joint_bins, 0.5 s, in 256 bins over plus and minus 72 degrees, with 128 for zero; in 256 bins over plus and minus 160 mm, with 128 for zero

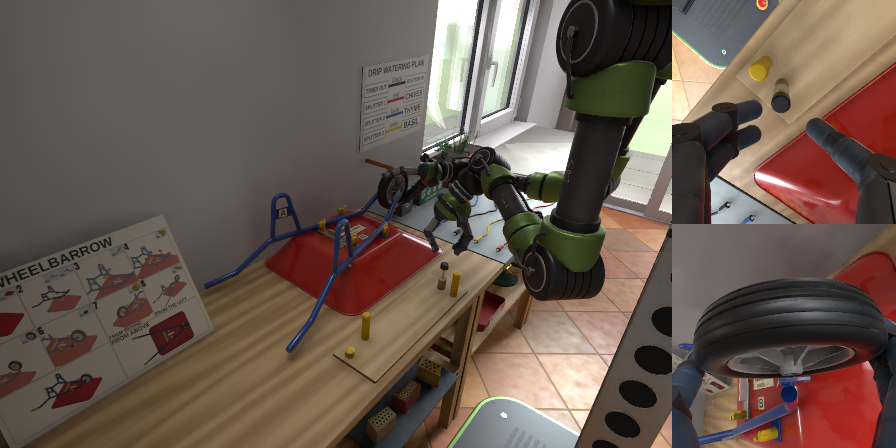R joints 4 1 83 -76 58 -131, 628 -92 181, 75 49 -45, -4 -64 -77, 126, tips 0 -70 145, 12 77 145, -12 75 146. L joints -43 -11 117 -40 -98 -106, 358 57 140, 0 0 -100, 76 64 0, 36, tips 0 27 145, 12 -26 147, -12 -26 146. Torso joints 717. Base. Camera -59 967 730, 58 -66 -48, -75 -66 1

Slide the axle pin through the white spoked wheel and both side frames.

128 128 128 128 128 128 229 128 128 128 128 128 128 128 128 128 128 127 121 129 134 133 72 128 128 128 128 128 128 128 128 128 128 128 128 128
